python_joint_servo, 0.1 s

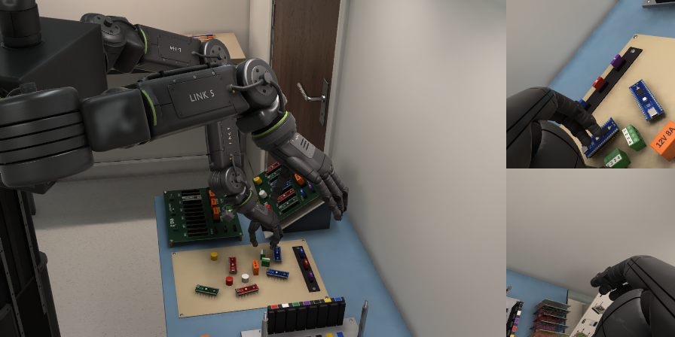R joints 122 34 -112 104 79 -67 73, 560 -100 502, 0 0 -100, 100 0 0, 81, tips 13 -10 103, 18 89 104, 3 90 105, -11 90 102, -24 88 86. L joints 58 57 -122 96 -6 -43 121, 415 327 47, 0 0 -100, -98 -20 0, 29, tips 13 -18 105, 20 -60 106, 5 -60 106, -9 -34 55, -18 -33 50. Torso joints 923. Base. Camera 640 -829 1020, -19 82 -54, 97 24 3
right.servo_j([2.128, 0.594, -1.959, 1.819, 1.379, -1.169, 1.278])
right.gripper.move(0.081)
right.move_thumb(0.013, -0.010, 0.103)
right.move_index(0.018, 0.089, 0.104)
right.move_middle(0.003, 0.090, 0.105)
right.move_ring(-0.011, 0.090, 0.102)
right.move_little(-0.024, 0.088, 0.086)
left.servo_j([1.006, 0.994, -2.124, 1.668, -0.101, -0.755, 2.107])
left.gripper.move(0.029)
left.move_thumb(0.013, -0.018, 0.105)
left.move_index(0.020, -0.060, 0.106)
left.move_middle(0.005, -0.060, 0.106)
left.move_ring(-0.009, -0.034, 0.055)
left.move_little(-0.018, -0.033, 0.050)
torso.move(0.923)
base.move(0.000, 0.000, 0.000)

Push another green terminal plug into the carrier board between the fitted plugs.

right.servo_j([2.127, 0.594, -1.959, 1.818, 1.379, -1.169, 1.277])
left.servo_j([0.951, 0.951, -2.105, 1.586, -0.140, -0.724, 2.146])
left.gripper.move(0.017)
left.move_thumb(0.013, -0.025, 0.105)
left.move_index(0.020, -0.054, 0.106)
left.move_middle(0.005, -0.054, 0.106)
left.move_little(-0.017, -0.033, 0.049)
